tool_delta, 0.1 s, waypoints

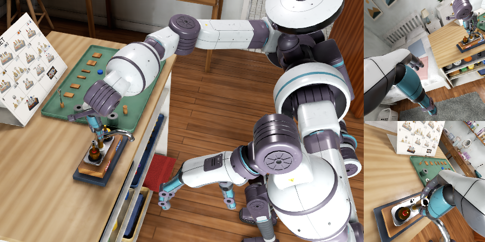R -229 936 925, 9 100 -1, -42 5 91, 21, tips 22 38 153, 33 78 154, 9 80 154. L 83 698 489, -1 100 0, 100 1 -6, 119, tips 21 14 152, 30 -130 154, 6 -130 154. Camera 1927, 4 68 73, 100 -6 0

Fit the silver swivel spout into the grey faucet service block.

R501500508500500500486t502524492i498487496m499489496 L500500500500500500500
